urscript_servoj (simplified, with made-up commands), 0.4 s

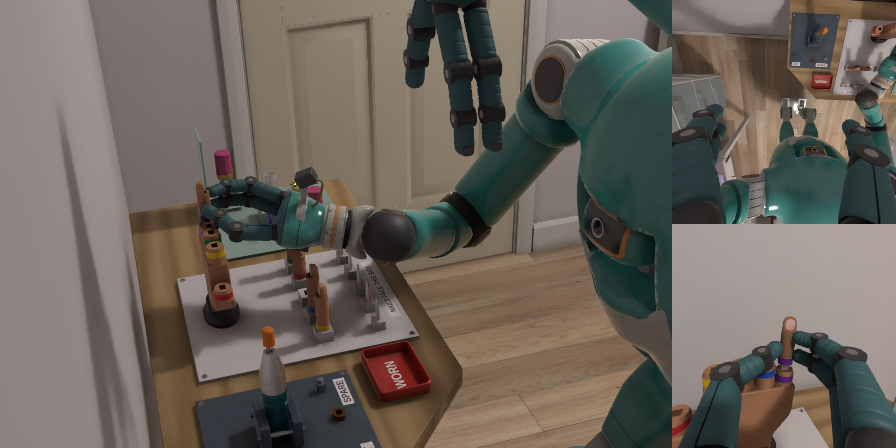R joints 40 33 -22 125 -54 -67 146, 588 -259 937, 92 -33 19, -36 -92 16, 9, tips 0 -10 145, 12 17 146, -12 16 147. L joints 163 64 -86 85 -48 114 -26, 417 139 1208, 0 0 -100, 0 -100 0, 126, tips 0 75 145, 12 -74 147, -12 -74 147. Torso joints 366. Base. Camera 668 794 1484, -20 -85 -49, -97 25 -5
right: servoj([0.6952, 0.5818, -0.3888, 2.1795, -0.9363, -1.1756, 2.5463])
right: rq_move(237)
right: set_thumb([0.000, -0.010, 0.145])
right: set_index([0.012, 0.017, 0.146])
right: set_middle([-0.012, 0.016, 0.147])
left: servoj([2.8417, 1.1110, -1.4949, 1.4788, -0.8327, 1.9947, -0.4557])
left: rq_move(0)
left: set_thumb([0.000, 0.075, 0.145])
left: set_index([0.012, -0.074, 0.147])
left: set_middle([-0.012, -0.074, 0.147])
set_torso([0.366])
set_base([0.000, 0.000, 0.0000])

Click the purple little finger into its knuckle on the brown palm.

right: servoj([0.6898, 0.5796, -0.3907, 2.1784, -0.9435, -1.1725, 2.5515])
right: rq_move(255)
right: set_thumb([0.000, -0.002, 0.142])
right: set_index([0.012, 0.014, 0.145])
right: set_middle([-0.012, 0.005, 0.143])
